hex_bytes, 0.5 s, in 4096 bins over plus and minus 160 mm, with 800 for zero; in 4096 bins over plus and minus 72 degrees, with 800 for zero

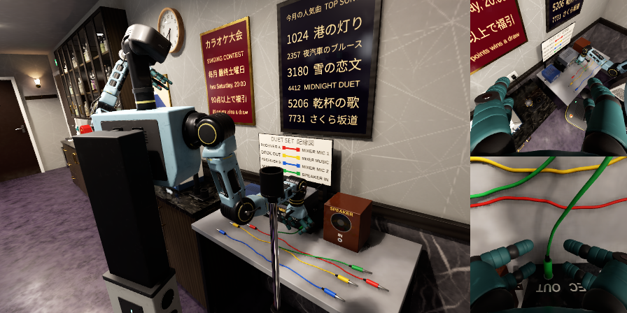R 220 620 897, 1 100 0, -68 1 73, 37, tips 19 -27 112, 19 27 111, -19 26 111, -19 -26 111. L -357 -45 1263, 75 66 1, 1 0 -100, 112, tips 19 66 131, 19 -66 131, -19 -66 131, -19 66 131. Base. Camera 651, -2 28 96, 100 8 0

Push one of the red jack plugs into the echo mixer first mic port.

A58AC269D8725BB46DA848008008008008008008008008008008008007F68067F3800800800000800800800800800800800800800800800800800800800
